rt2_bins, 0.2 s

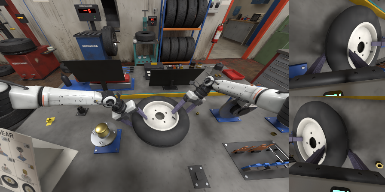R 549 -233 845, -11 48 -87, 20 -85 -49, 92. L 486 35 845, 12 -48 -87, 21 -85 49, 92. Base. Head 0 43. Camera 154 0 1368, 73 0 -68, 0 -100 0

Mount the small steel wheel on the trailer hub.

0 127 130 131 128 128 128 91 129 126 131 128 128 128 91 128 128 128 128 128
